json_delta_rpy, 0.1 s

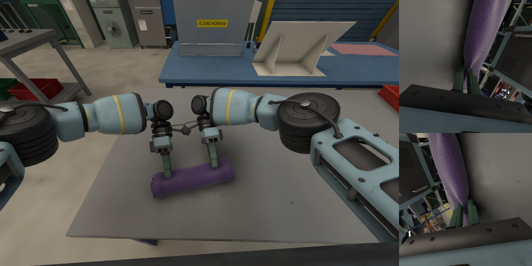R 456 -67 33, -78 -12 -61, 60 9 -79, 12. L 428 90 30, -77 -10 -63, -62 -9 78, 9. Base. Head -3 48. Camera 204 -4 477, 67 -3 -74, -5 -100 0

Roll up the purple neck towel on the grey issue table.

{"right": {"grip": 0.07}, "left": {"position": {"x": -0.3, "y": -0.2, "z": -0.4}, "grip": 0.00}}
